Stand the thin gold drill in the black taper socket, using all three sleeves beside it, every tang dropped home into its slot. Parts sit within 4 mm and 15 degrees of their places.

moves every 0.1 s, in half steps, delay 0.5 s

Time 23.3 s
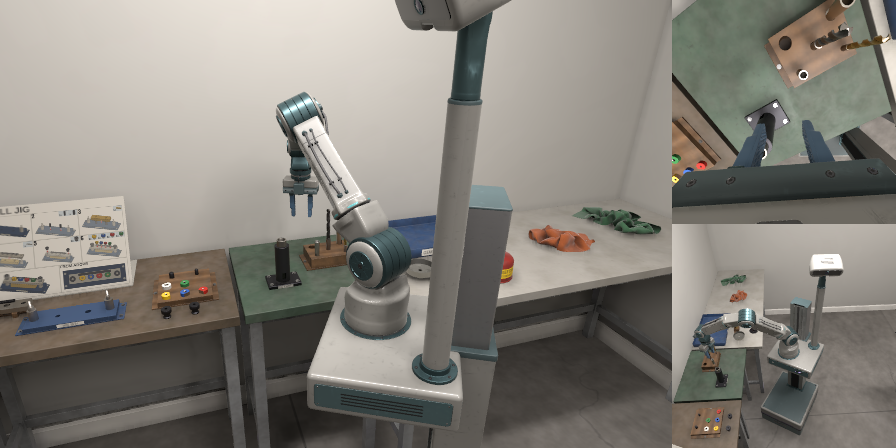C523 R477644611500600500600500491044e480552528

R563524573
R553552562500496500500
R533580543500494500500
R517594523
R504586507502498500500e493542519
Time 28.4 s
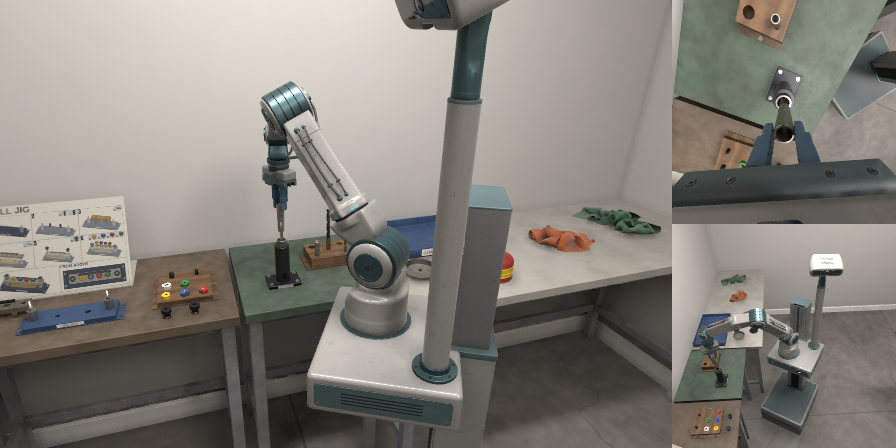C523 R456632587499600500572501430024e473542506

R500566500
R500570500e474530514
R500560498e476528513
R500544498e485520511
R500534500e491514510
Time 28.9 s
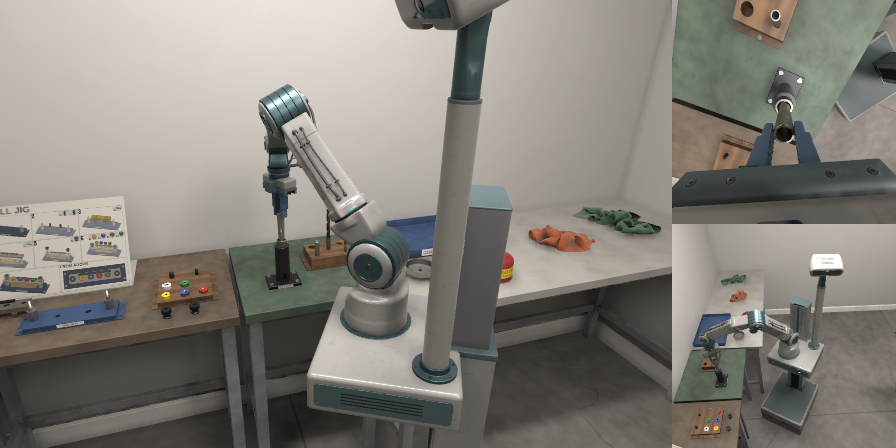C523 R456643587499600500572501430024e471545509

R500530500e494512509
R500516500e497506505
hold
R502502499
hold
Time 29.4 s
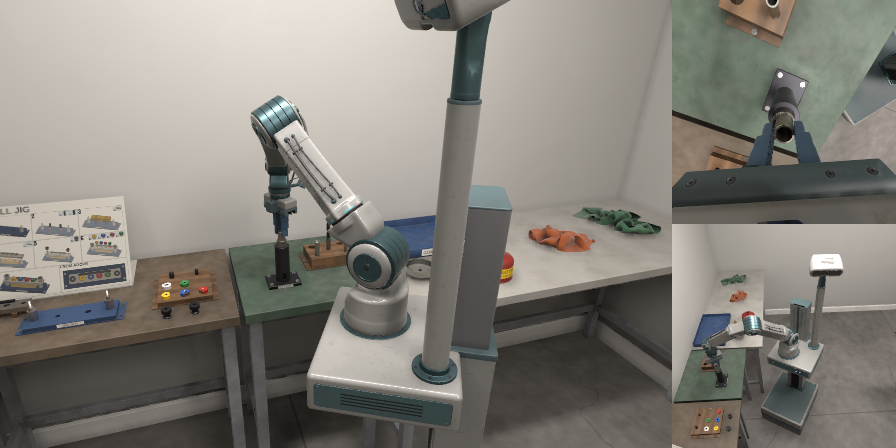C523 R456656587499600500572501430024e466552512

R500504500500502498514
hold
R500502500
hold
R502496500
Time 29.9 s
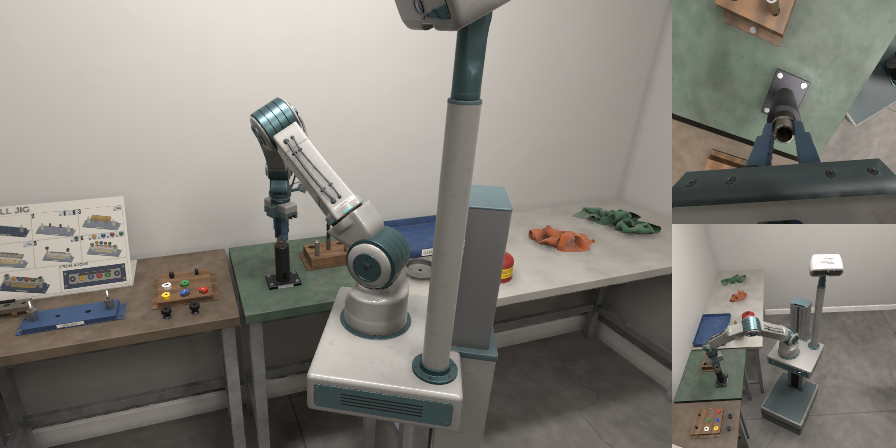C523 R456658587499600501572502430024e466552513

R500484500
R500470500
R506456508502498499500
R516452518503498497500
R533474535505500495500
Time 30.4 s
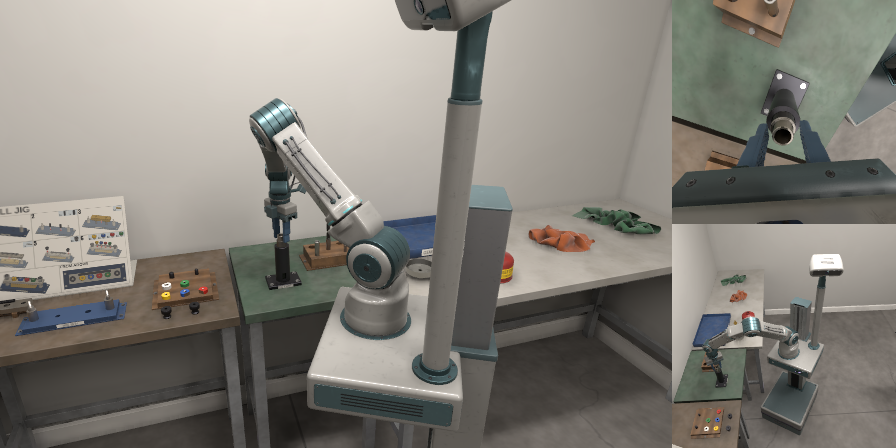C523 R456658587500600501571501430038e466553513

R549502553505500495500
R562526566506500493500
R567536572506500493500
R567538572508500494500
R565540571508498494500
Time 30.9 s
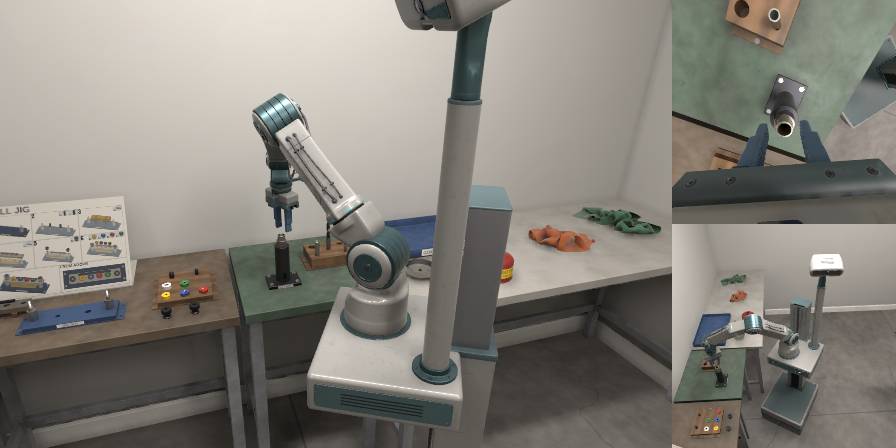C523 R461649592502600504572501430038e468550512

R557554561508498492500
R544566548508500494500
R525566526505500495500
R512558511
R502546500502500499500
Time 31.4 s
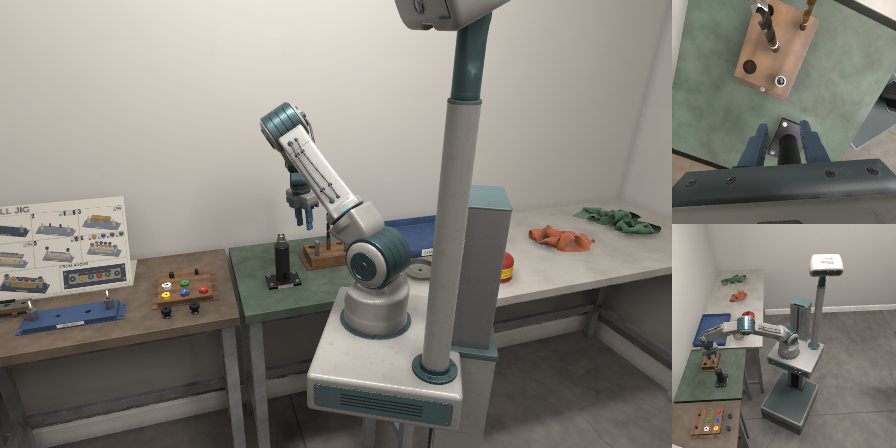C523 R477658609508599509572501431038e470558527

R500534500
R500518500
R500506500
hold
hold
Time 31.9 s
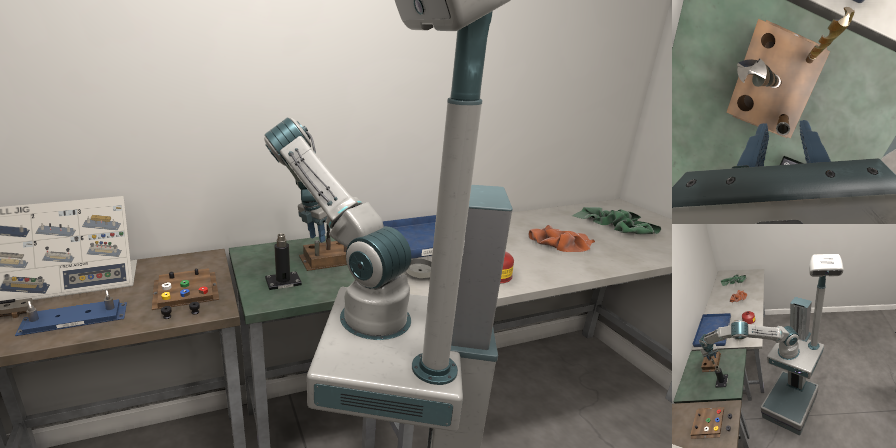C523 R484674616512598513572500431038e470568535

R498500500500500500492
R498500500500500500462
R498500500
hold
hold
R500498500
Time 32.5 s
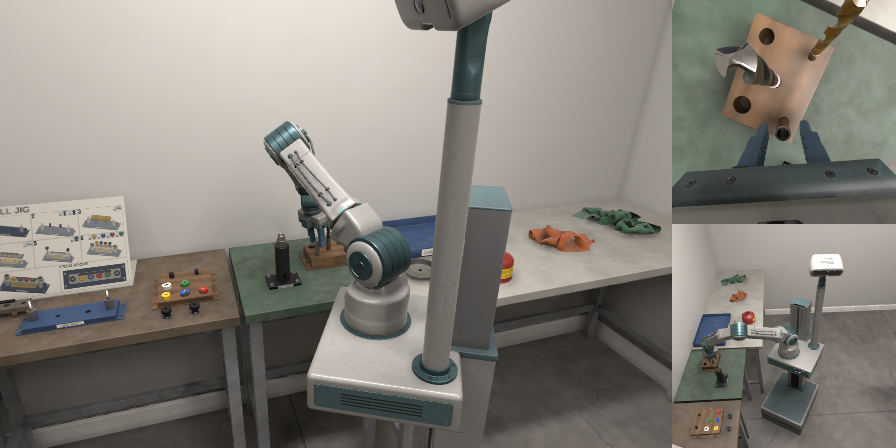C523 R484676616512598513572501431031e469570536

R500484500500498500500
R500464500500494500500
R498434500500482500500
R498412500500470500500
R495402495500464500500
R489404487500462500500
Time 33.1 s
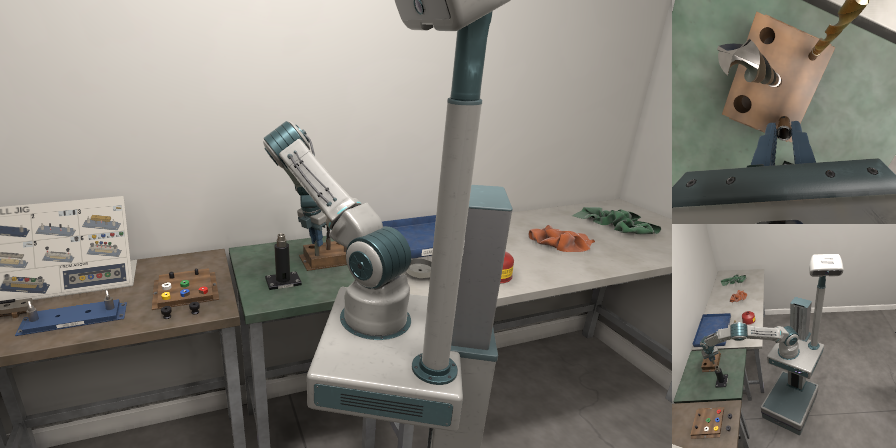C523 R484675616512598513572500431017e469569536

R474412473500462500500
R462420460498462500500
R454430450500464500500
R448438444500464500500e511454439
R445442439500462500500
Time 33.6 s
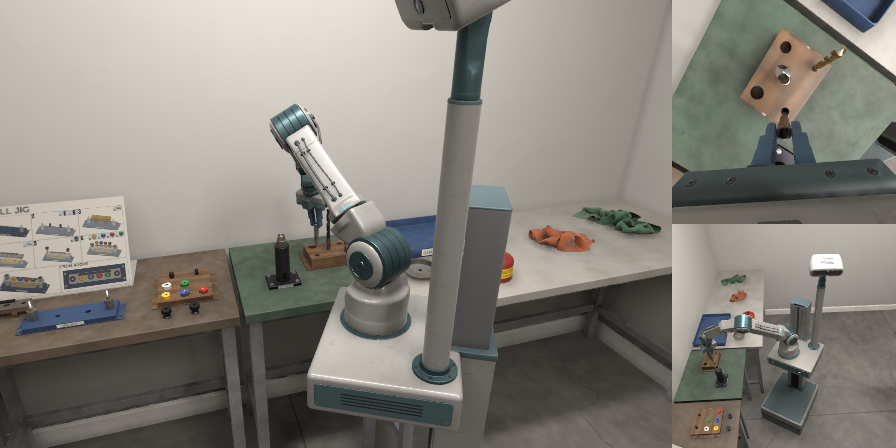C523 R482651614507598517590501456017e476555528

R445444439498462500500
R448444442498464500500
R449452445500466500500
R454478452500470500500
R465508465500476500500
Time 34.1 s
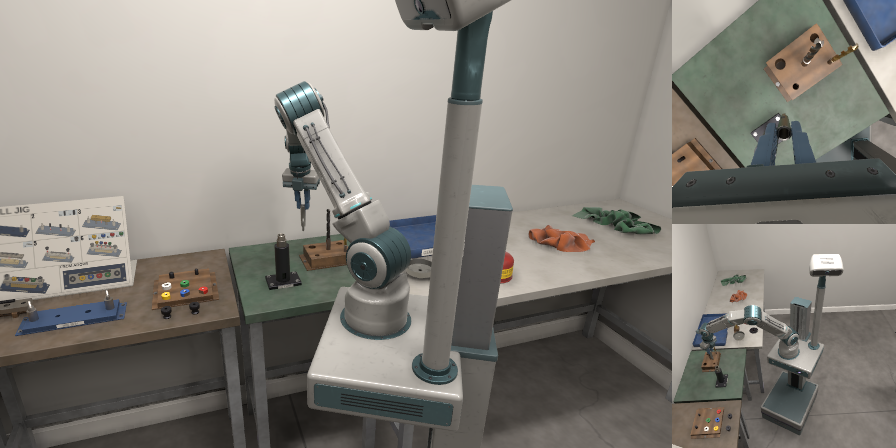C523 R470635602502598518599501486017e480541512

R482530481500484500500
R494534492500490502500
R500522498
R500506500500498500500
hold
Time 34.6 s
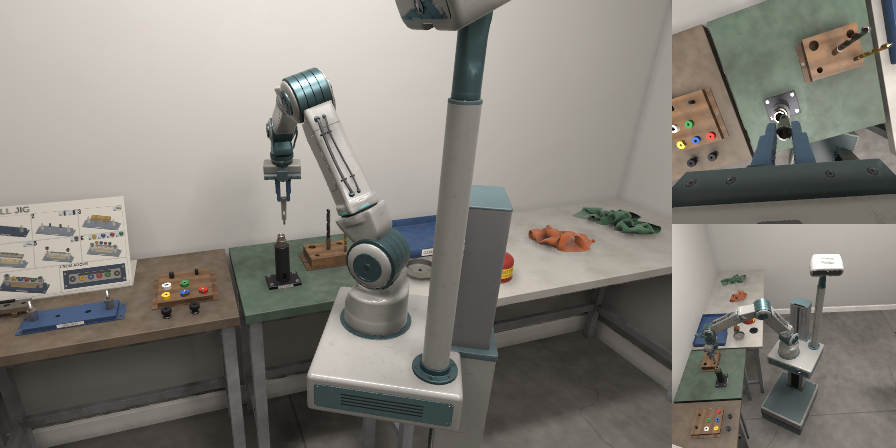C523 R457628588497598518599500517017e485534502

hold
R500506500500502498500
R498512501
R498520500
R500530500
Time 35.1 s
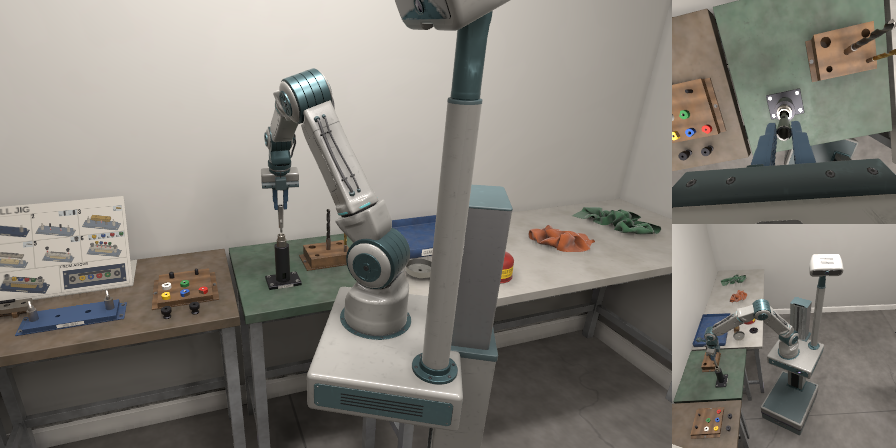C523 R456632587496598517598501520017e484535503

R502546500
R500560500
R500562500
R500558498
R500546498
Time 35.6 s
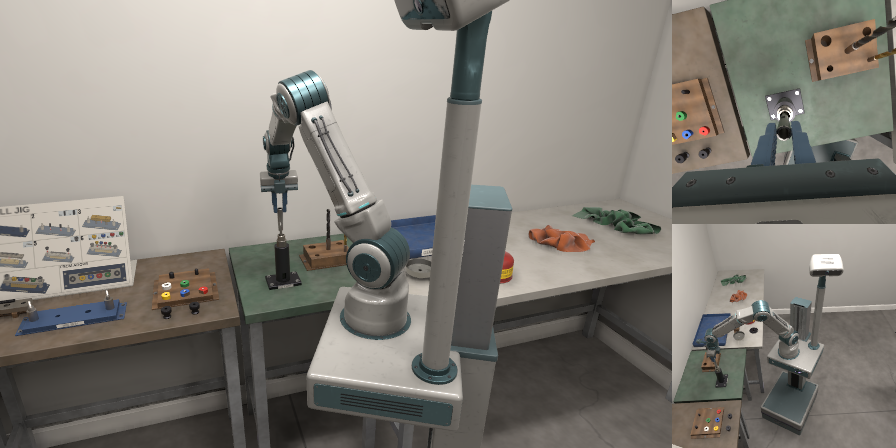C523 R456636587497598518598500519017e482536504

R500534500
R502518500
hold
R500504498
hold
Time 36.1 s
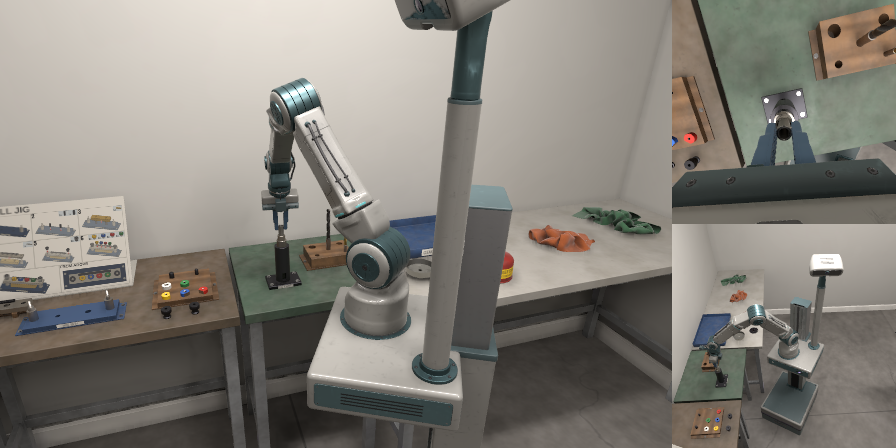C523 R456652587497598518598500519017e477541509

R500504498500500498515
hold
hold
hold
R500496500
R498484500
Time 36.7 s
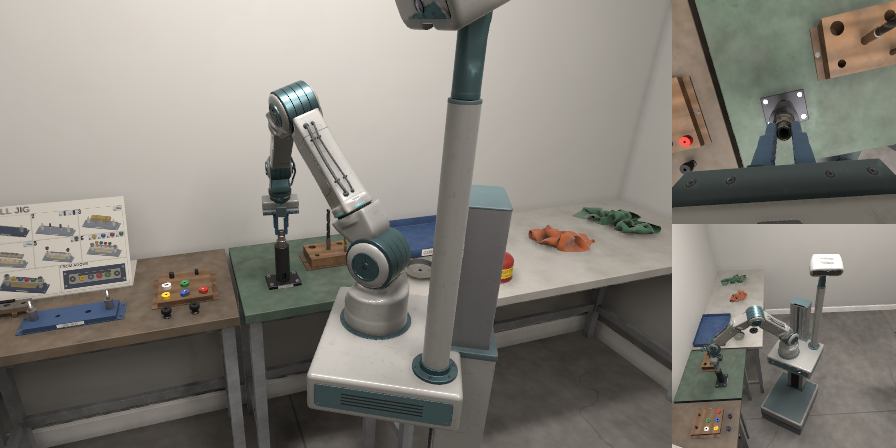C523 R456653587497598518598500519020e477542510

R500468502
R509446506496500499500
R521434515494498499500
R542444531494498501500
R562466544494498499500
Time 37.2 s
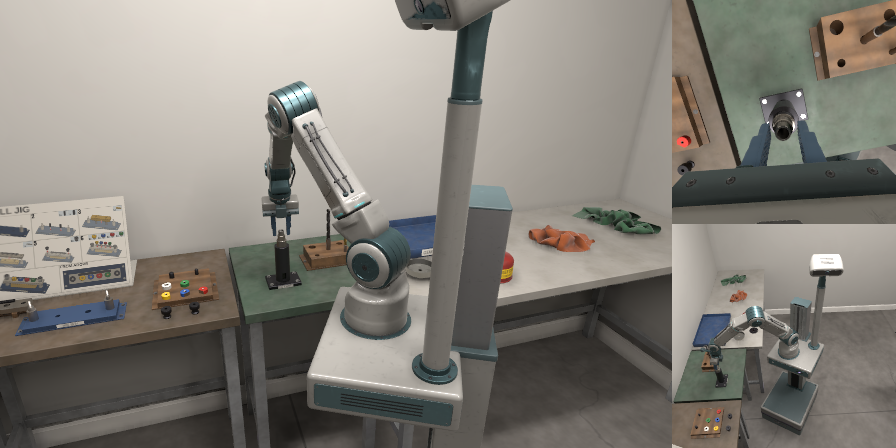C523 R456653587497598518598499519032e477542510

R573488555494500499500
R579502558494500499500
R583508559494498499500
R585510559494498499500
R582508561494498499500
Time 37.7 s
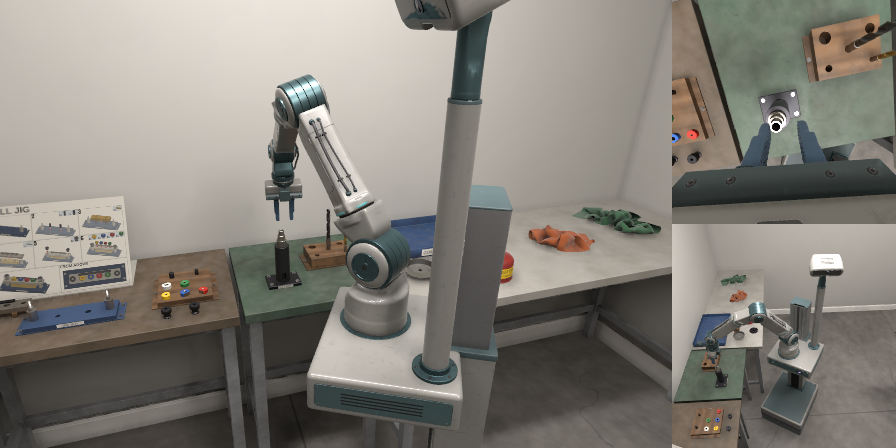C523 R463640592497599515598500520032e484538511

R582508561494498499500
R583510559494498499500e522536561
R581512558494498499500
R568526551494498499500
R556542540494500499500
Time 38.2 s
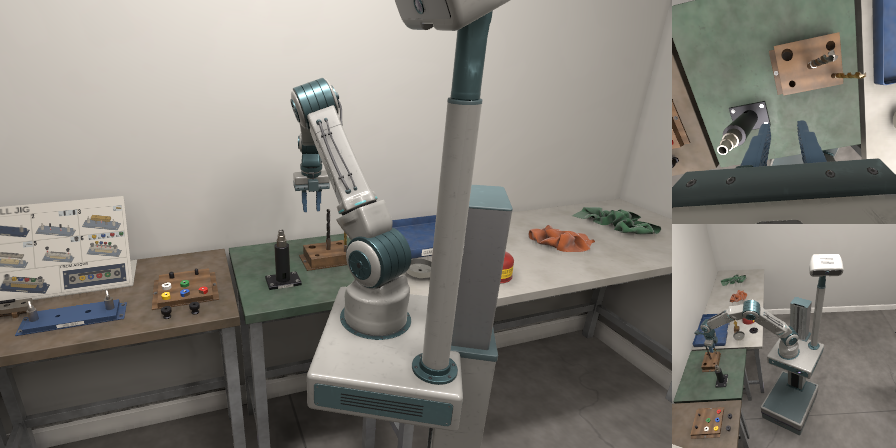C523 R487641609499600508598500522032e490544525

R534554522496500499500
R514556510498500500500
R503554503
R500548500500500500500
R500542500
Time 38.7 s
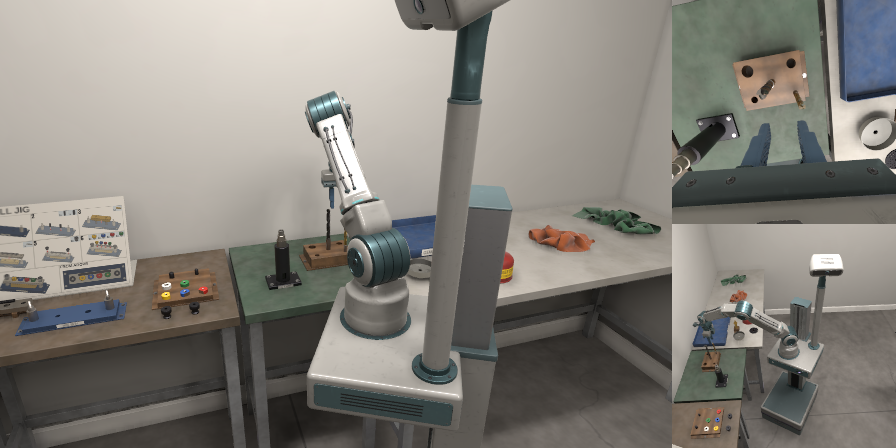C523 R506647623500600502597500523032e497554541

R500532500
R500518498
R500506498
hold
hold
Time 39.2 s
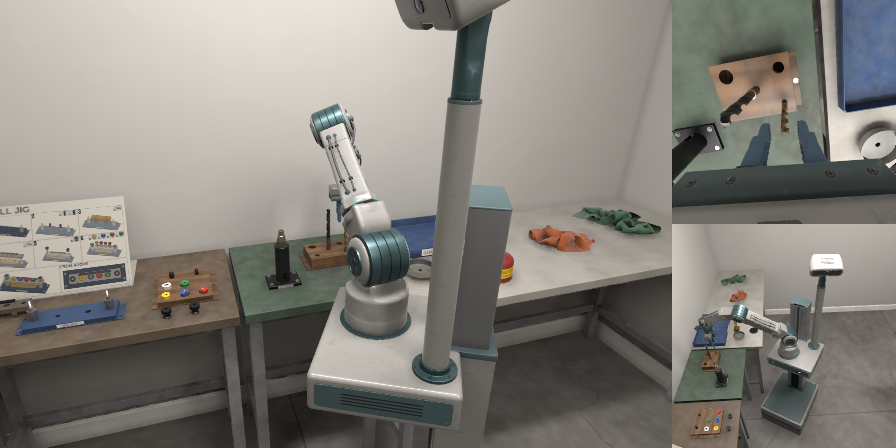C523 R508659624500600501597500523032e497561547

R500498502500500500492
R501498502500500500468
R502498500
hold
hold
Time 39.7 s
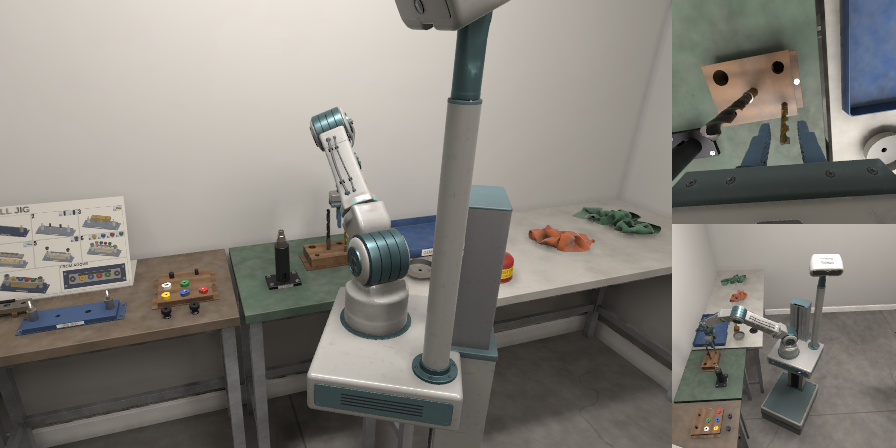C523 R508663624500600501597500523032e497562547

R500496500
R500484500500498500500
R500466500500494500500
R500440500500484500500
R498420500500472500500
R495410497500466500500
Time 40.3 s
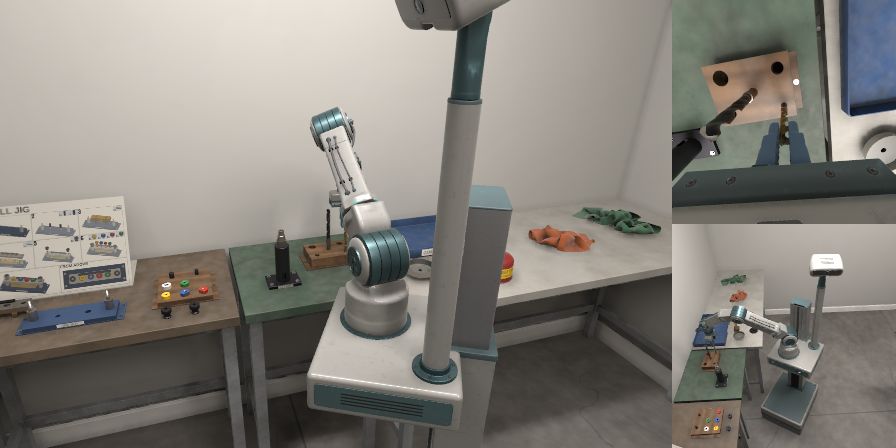C523 R508662624500600501597500523010e497562547

R490412491498464500500
R476420482498464500500
R459428472500464500500
R446440460500464500500
R439450455500464500500
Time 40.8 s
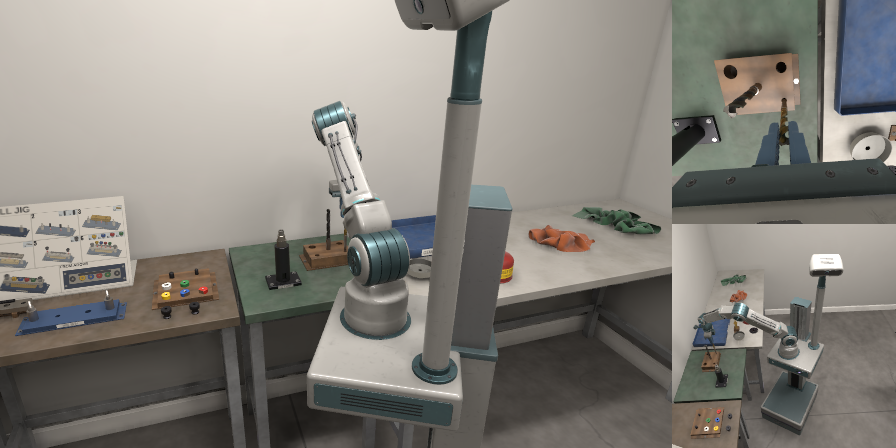C523 R508648624500600501593500538010e500555542

R435458454500464500500
R435460454500464500500
R435460452500466500500
R435460452500466500500
R434460451498464501500
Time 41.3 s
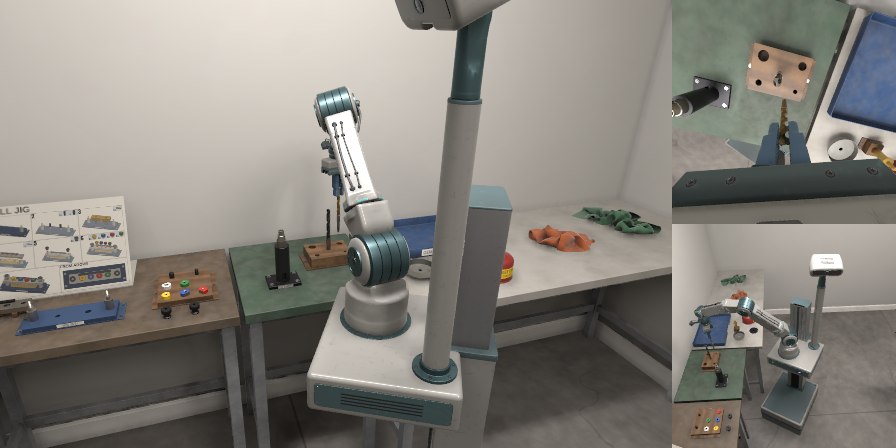C523 R498629617500600500575500566010e499544531

R434458451498464501500
R435458454500464500500
R435460452500466500500
R434462451500466500500
R437470454500466500500
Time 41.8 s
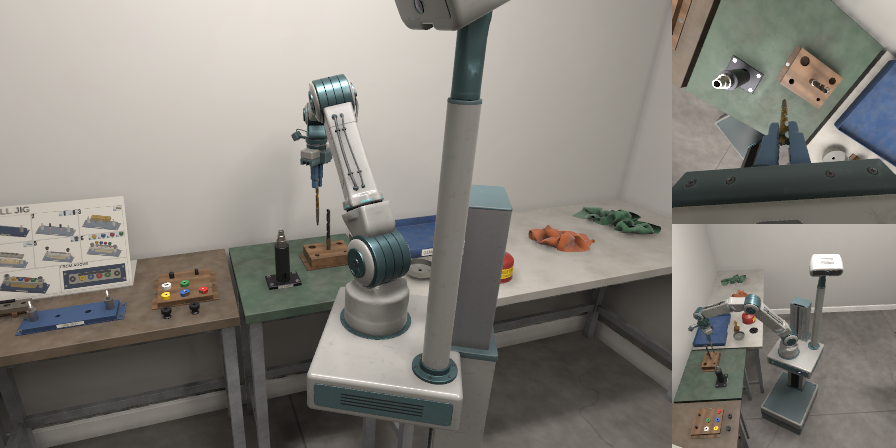C523 R481618604500600501549500587010e498537520

R449494463500470500500
R463522473500476500500
R479536487500484502500
R493534494500490502500
R500520498
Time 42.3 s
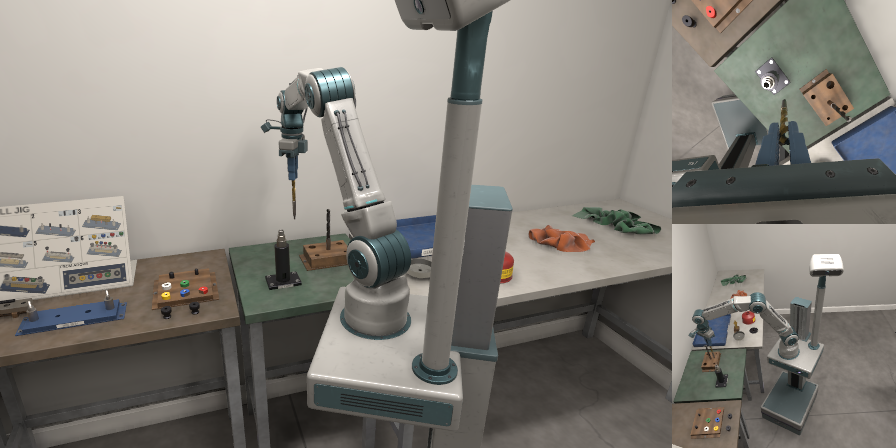C523 R463608592500600500518500598010e496533511

hold
hold
hold
R500504502500500498500
R500510502
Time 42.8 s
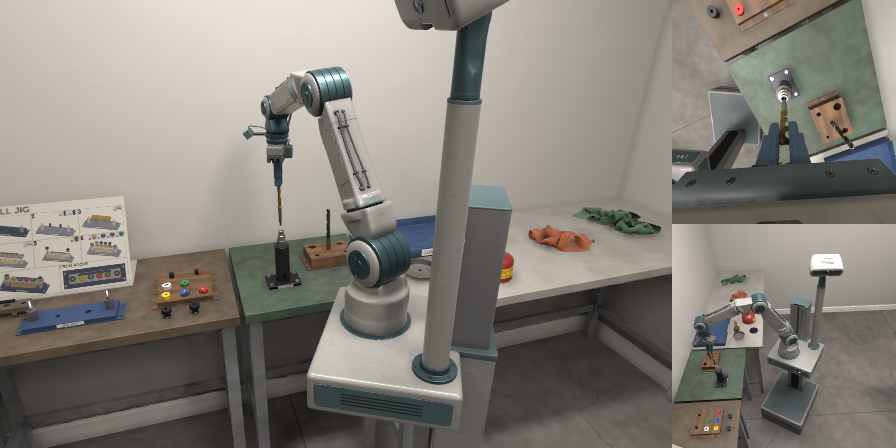C523 R456614587499600500501500600010e495533511

R500518500
R500524498
R500536498e487508503
R500546500
R500550500
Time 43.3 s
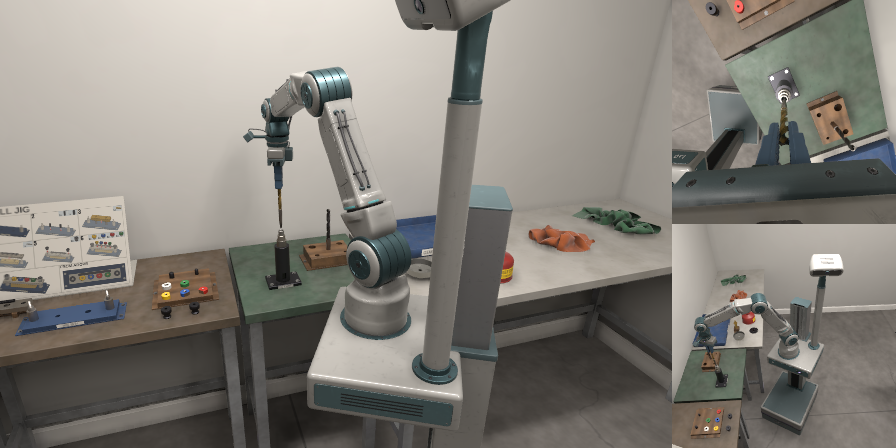C523 R456615587500600500501500600010e495534511

R502548500
R502540500
R500530500
R500516500
hold
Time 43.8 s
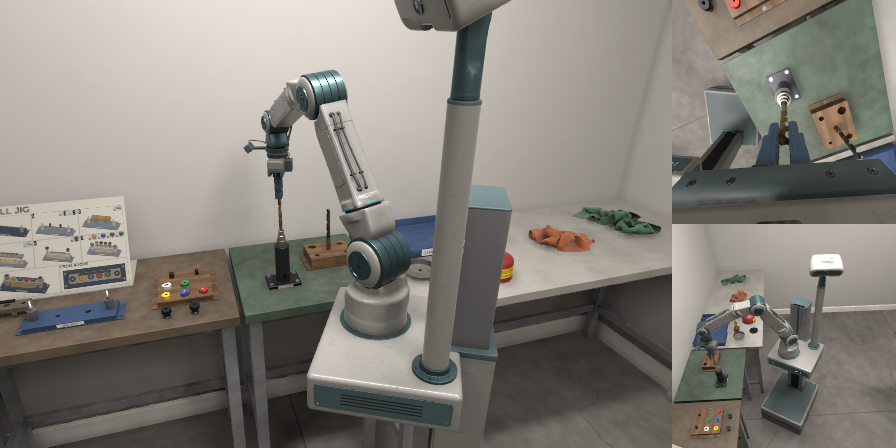C523 R456627587500600500501500600010e492536513

hold
R502504500500500500534
hold
R500502500
hold
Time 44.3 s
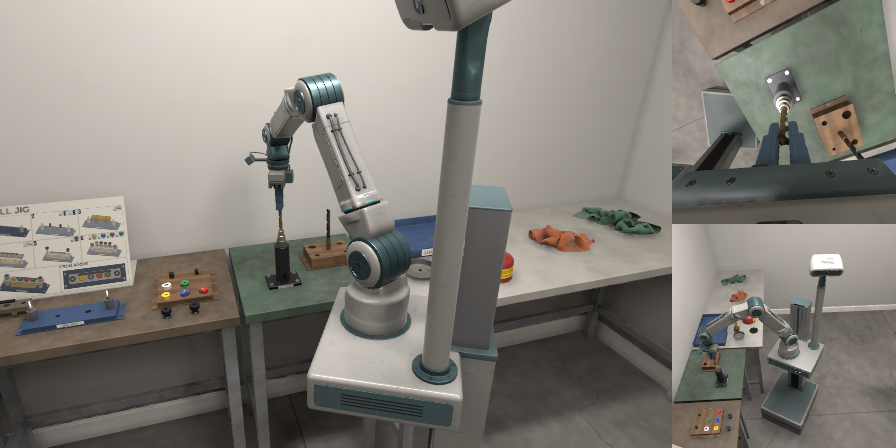C523 R456632587500600500501500600010e491537515

R500492498
R500480500
R500460500
R500438500
R505426489
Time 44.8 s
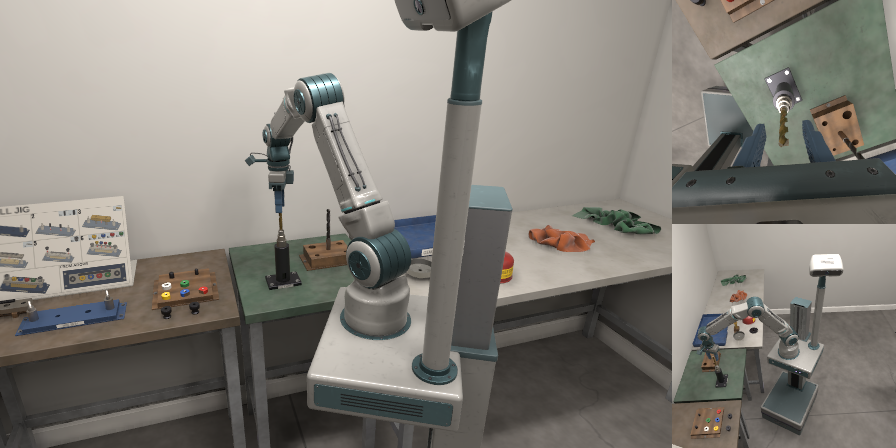C523 R456632587500600500501500600044e491537515

R517426471
R528440453
R537464439
R536484443
R526494459
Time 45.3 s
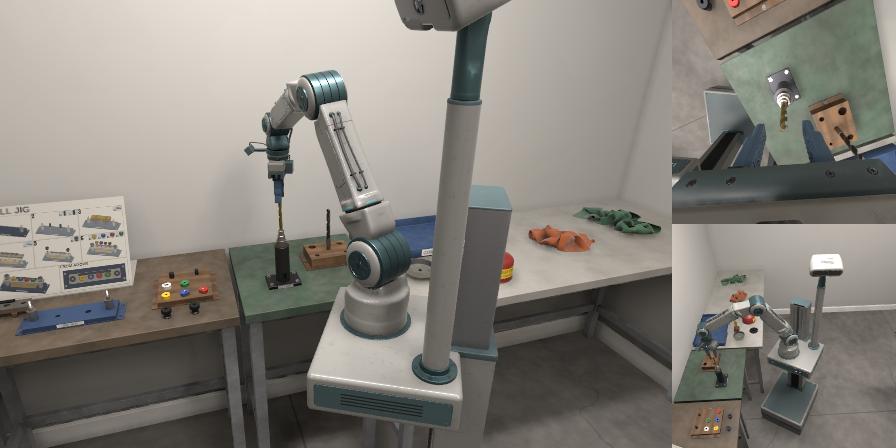C523 R457620586500600500501500600044e494534511

R513498479
R504500493
hold
hold
R500500500
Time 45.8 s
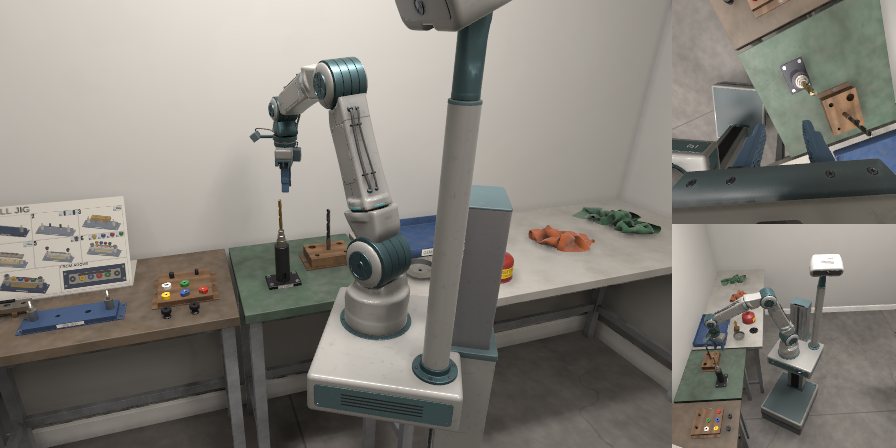C523 R465611572499600501501499600044e504527499

hold
hold
hold
hold
hold
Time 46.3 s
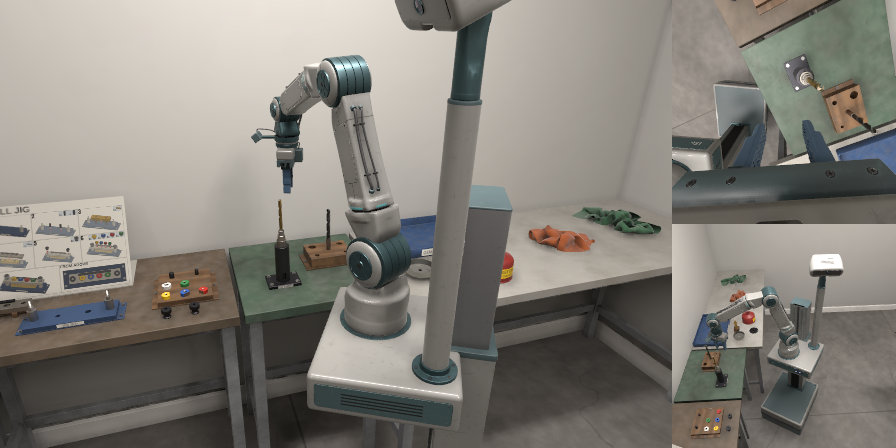C523 R465611572500600500501500600044e504526498

hold
hold
hold
hold
